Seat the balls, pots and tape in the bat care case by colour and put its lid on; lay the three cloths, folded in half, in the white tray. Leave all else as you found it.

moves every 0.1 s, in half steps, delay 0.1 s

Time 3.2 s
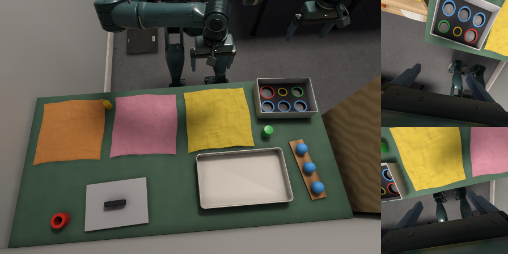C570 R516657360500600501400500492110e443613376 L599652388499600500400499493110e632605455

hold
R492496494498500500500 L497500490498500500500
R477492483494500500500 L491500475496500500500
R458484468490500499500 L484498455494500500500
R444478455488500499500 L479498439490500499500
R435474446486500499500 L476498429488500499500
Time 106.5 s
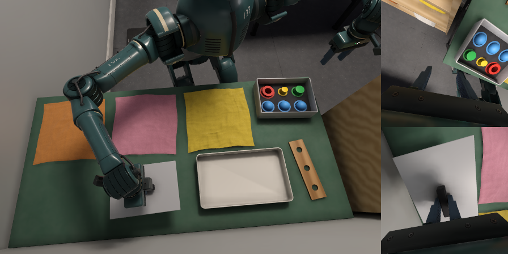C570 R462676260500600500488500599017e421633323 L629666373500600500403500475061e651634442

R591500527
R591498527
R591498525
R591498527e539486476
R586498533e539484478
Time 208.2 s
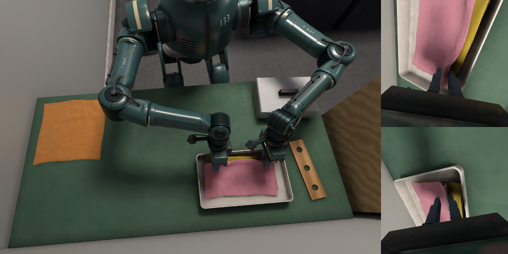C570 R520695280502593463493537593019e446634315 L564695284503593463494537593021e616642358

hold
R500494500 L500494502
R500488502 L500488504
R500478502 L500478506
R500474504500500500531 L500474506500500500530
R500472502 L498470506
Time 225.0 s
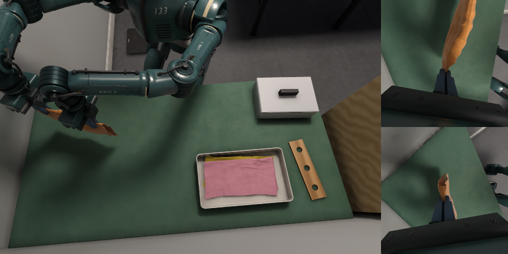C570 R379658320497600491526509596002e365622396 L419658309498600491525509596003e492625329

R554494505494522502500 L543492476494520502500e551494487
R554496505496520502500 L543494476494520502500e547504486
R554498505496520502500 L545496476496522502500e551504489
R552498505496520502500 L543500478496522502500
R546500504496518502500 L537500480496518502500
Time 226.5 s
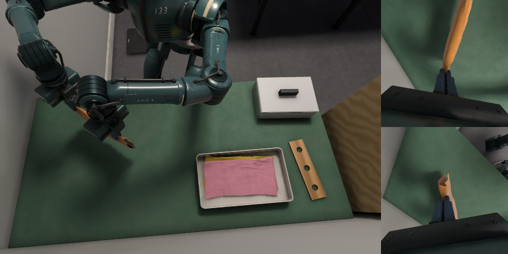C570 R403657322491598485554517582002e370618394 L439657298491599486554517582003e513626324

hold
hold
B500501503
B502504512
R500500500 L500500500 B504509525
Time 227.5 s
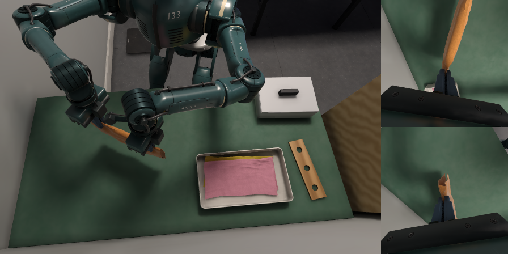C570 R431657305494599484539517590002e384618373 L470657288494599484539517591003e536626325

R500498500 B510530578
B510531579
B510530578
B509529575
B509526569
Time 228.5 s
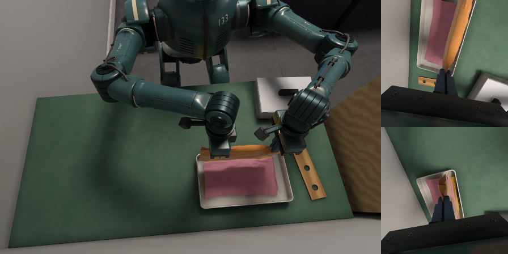C570 R516657284501598482495518598002e447618322 L559657287501599483495517598003e603626352

hold
hold
hold
hold
hold
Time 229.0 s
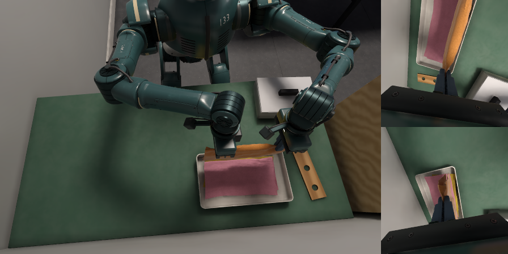C570 R519656284501598482493518598002e450618321 L562657288502599483493517598003e605626354

hold
hold
hold
hold
R500500494498500500500 L500500494498500500500
R501500486496500500500 L503500486496500500500
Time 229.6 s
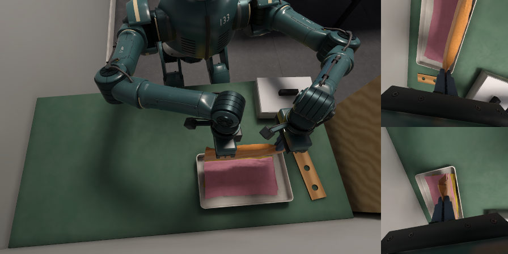C570 R519657284501598482493518598002e450618321 L562657288501599483493517598003e606626354

R503500476492500500500 L503500476492500500500
R506500470490500499500 L504500470490500499500
R506500466490500499500 L504500466490500499500
R504500466490498499500 L506500466490498499500
R504500466490498499500 L504500466490498499500
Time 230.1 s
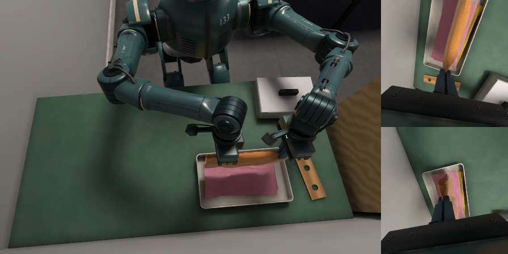C570 R520657277502597475493525597002e452618321 L563656281502597476493524597003e604627353

R506500466490500499500 L504500466488500499500
R506500466490500499500 L506500466488500499500
R504500468490500499500 L506500468490500499500
R504500466488500497500 L506500468490500499500
R504500468490500497500 L504502466490500497500
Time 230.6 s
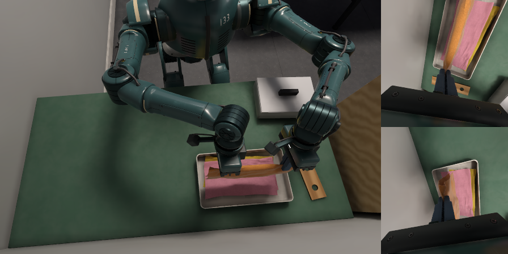C570 R521657269502594467493533594002e454619321 L564656272502595467493533594003e602627351

R504500466490500499500 L504502466490500499500
R504502468492500500500 L504502468492500500500
R504504468494500500500 L504504468492500500500
R502506468494500500500 L502506468
R502506468494500500500 L504506468494498500500
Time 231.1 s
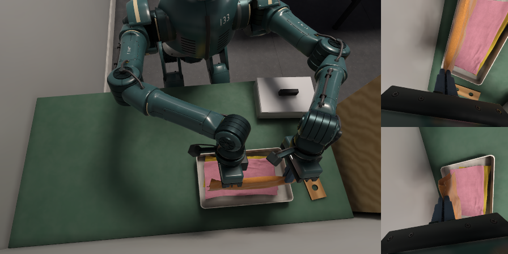C570 R522657260503592461493539592002e457620321 L565657263503592461493540592003e599628349

R502506468494500500500 L504506468494500500500
R504506468494500500500 L504506470494500500500
R504508470494500500500 L504508470494500500500
R501510474494500500500 L502510472494500500500
R501514478 L501514478494500498500
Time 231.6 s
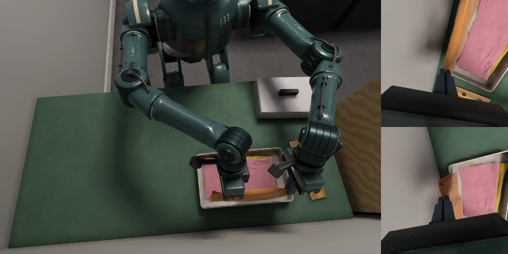C570 R523659252503590456493544590002e461622320 L566659255503590456493544590003e594630346

R501520484 L501520486
R502526492498500500500 L502526492e502506500
R500530500 L500530498
R500530504 L500528504
R500526508 L499528510
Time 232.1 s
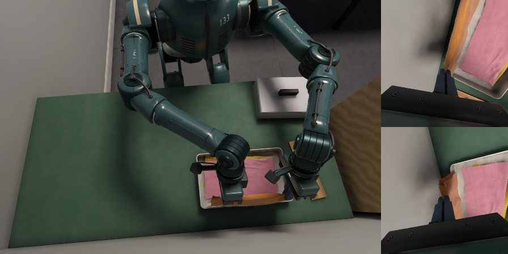C570 R523666250503589454493546589002e462625320 L566665253504589455493546589003e593632346

R499526512 L499526512
R497524518 L499524516
R497524522 L499524520
R499520522502500500500 L499522524502500500500
R499520522 L499520524
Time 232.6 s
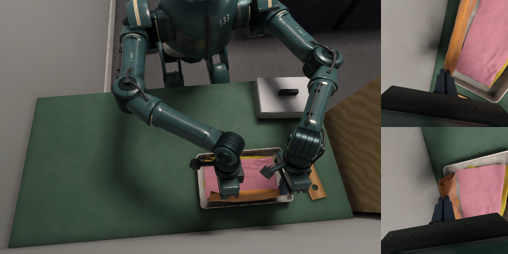C570 R523672254503589454493546589002e457627318 L566672257504589455493546589003e598636347

R497520524 L499520524
R497522524 L499522522
R499522524502500500500 L499522522502500500500
R499522522 L499520524
R497520522 L497520524
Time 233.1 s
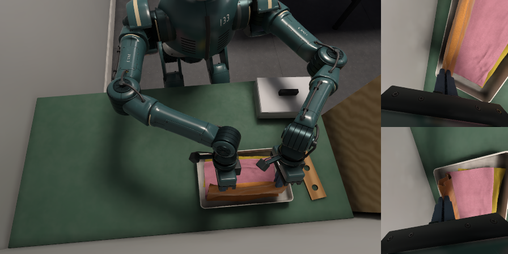C570 R522677260503590456493544589002e453629318 L565677263504590456493544589003e604638350

R497520524 L497520524
R499520526 L499522524
R499520524502500500500 L499520524502500500500
R499520524 L499520524
R499520524 L497520524502500500500e515504511
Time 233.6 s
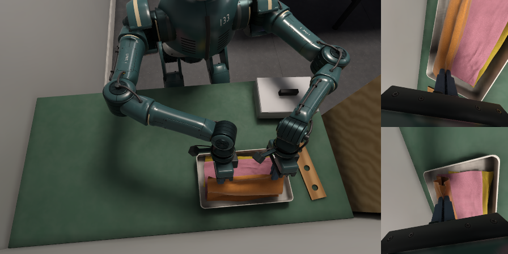C570 R522683266503590457493544590002e450630318 L565683270503590457493544590003e608641353

R499518526502500500500 L499520524e515504511
R497518526 L499518524502500500500e513500511
R497522526504500500500 L499520526504500500500e512506509
R499518524504500500500 L497518524
R499518524504500502500 L497520526504500500500
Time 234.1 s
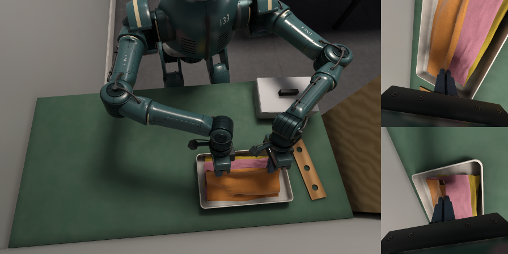C570 R521688273503591458493542591002e447632317 L564688276503591458493542591003e612642356

R499522524504500502500 L499522524506500500500
R497518522504500500500 L499518522506500500500
R497514518504500500500 L499516518504500500500
R499512512504500500500 L499512514
R499510510 L500506508502500500500
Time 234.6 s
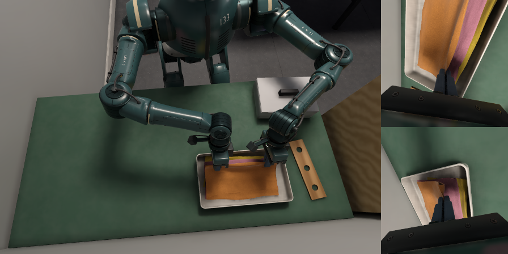C570 R521692278503592462493538592002e446633317 L564692282503592462493538592003e614644357

L500502504
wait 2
L500500500
hold
R500504502 L500504502
R500506504500500500518 L500508504500500500518
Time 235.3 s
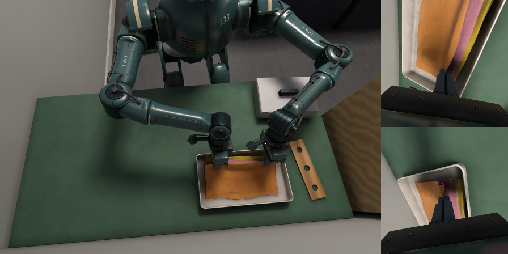C570 R521693279503593462493538592002e446634317 L564693283503593463493537592003e615645358

R500506502
hold
hold
hold
hold
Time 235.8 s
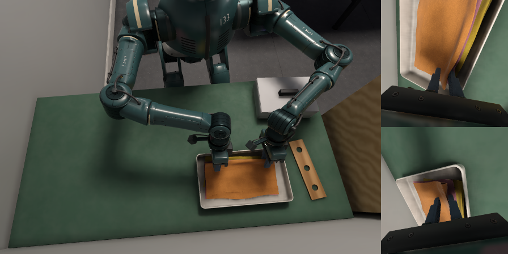C570 R521694280503593462493538592020e446634317 L564694283503593463493537592021e615645358

R500492502 L500494502
R500486502 L500486504
R500476504 L500476506
R500472504500500500540 L500470508500500500540
R500468504502500500540 L500468508502500500540
R498468504506500500540 L500468506504500502540
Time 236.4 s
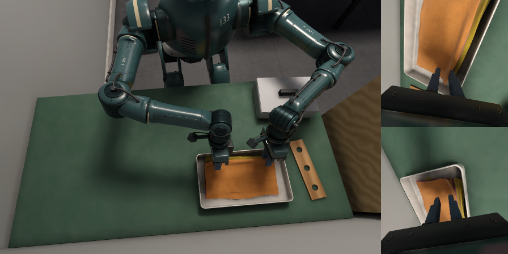C570 R521690280503593462493538592020e446632317 L564690284503593463493538592026e616643358

R498468504510500501540 L500468502510500503535
R496470504514500501532 L500470500516500503500
R496468504518498501500 L498470500518500501500
R496470502518498501500 L500470500518500501500
R496472502516500501500 L502472500516500501500
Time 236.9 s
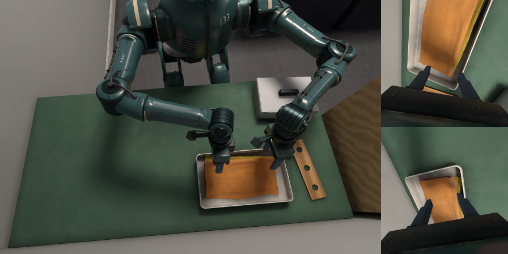C570 R520682281502596472493528596065e446629318 L564682285502596472492528596070e613639356

R496478502514500501500 L502476500514500501500
R498484502510500501500 L500482500510500501500
R500488502506500500500 L498488500
L500496500502500500500
hold
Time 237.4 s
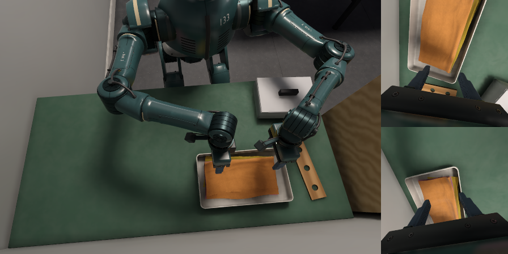C570 R519676282502598483492517598070e448627318 L564676285501598482492518598070e609636354

L500500500
hold
R498498500500500500540 L500498502500500500540
R494490506 L498490506
R489480511498500500500 L495480512498500500500e508486508
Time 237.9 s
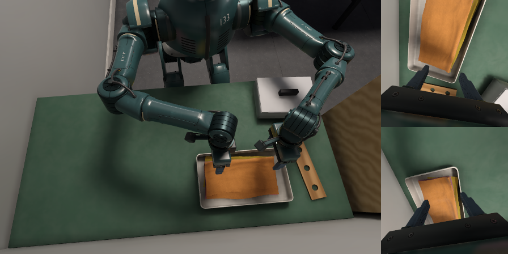C570 R519676282502599483492517598080e448627318 L564676285501598483492517598078e609636353

R483466521496500500500 L491466522496500500500e509478511
R479456527494500500500 L489456527494500500500
R476452529494502500500 L486452529494500500500
R476454529496500502500 L486452529496500500500
R476454529496500502500e473470515 L488454529496500500500
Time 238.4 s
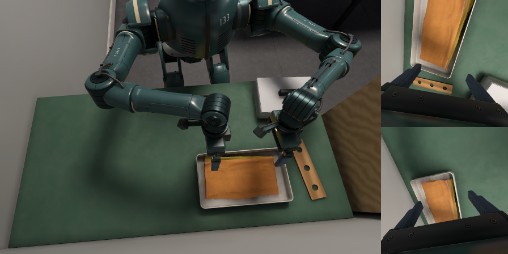C570 R514666288502598479493521597110e442623320 L561666291501598479493522597110e611631356

R477454527494500500500e473472515 L488454529494500500500
R479458525e479476513 L489458527
R481464521496500500500 L489464521498500500500
R487474515 L491474516498500500500
R491484512 L493482512
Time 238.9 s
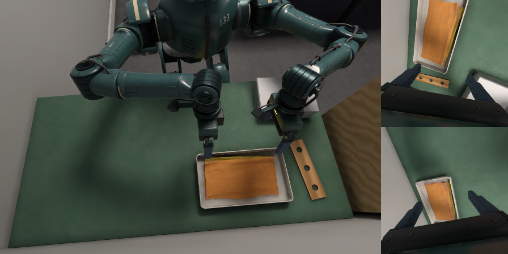C570 R509655294502597475493525596110e436616323 L559656298502597475492525597110e612626358

R496492506
hold
L500500500
hold
hold
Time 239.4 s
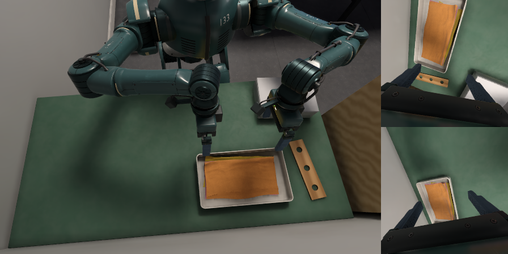C570 R508653295502597475493526596110e434615324 L558653299502597475492525596110e612625359

hold
hold
hold
hold
hold
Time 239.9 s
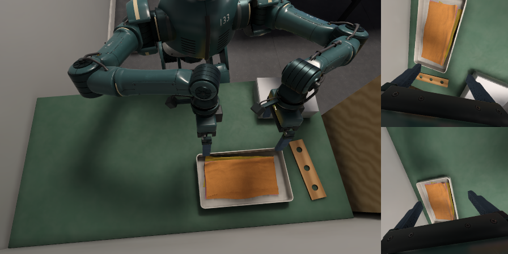C570 R508653295502597475493525596110e434615324 L558653299502597475492525596110e612625359

done
